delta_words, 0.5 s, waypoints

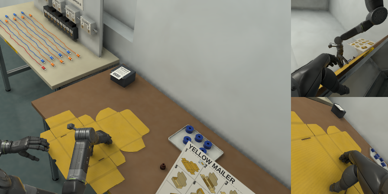R -98 1155 915, 1 100 1, 52 -1 85, 85, tips 15 -4 124, 21 97 126, 4 95 124, -12 98 122, -28 97 105. L -358 1165 854, 85 53 2, -53 85 -1, 85, tips 15 3 125, 21 -97 126, 4 -97 125, -12 -97 122, -28 -98 106. Base. Camera 1171, 8 66 75, 99 -12 0

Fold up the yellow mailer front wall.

R left 10 down 11 near 8 tipnear 1 ccw 3 open 1t501502500m501505501r500500500l501500500 L right 1 tipaway 0 close 1t500500500i500500500m500500500r500499500 B500500500
